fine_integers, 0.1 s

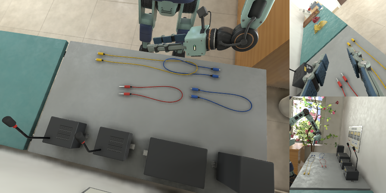R 405 7 264, -4 -92 -39, -89 21 -40, 47. Base. Camera 750 66 761, -26 -11 -96, -21 98 -6
40516,668,26416,11337,-18963,12245,4685,0,0,0

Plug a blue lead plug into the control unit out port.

41780,3583,24016,8844,-21967,13602,2542,-3,1,0
